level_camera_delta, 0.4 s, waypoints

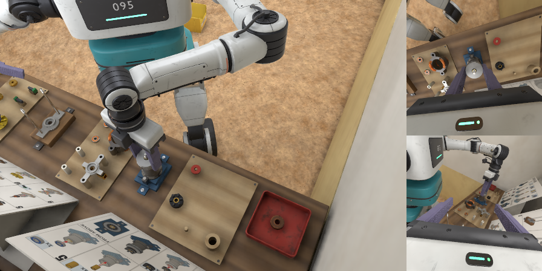R -476 564 475, 93 36 -7, -3 -11 -99, 128. L -173 697 371, 0 100 0, 81 0 -58, 49. Camera 788, -5 85 53, 100 6 0

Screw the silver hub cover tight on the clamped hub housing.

R500500500 L500501500500500500510
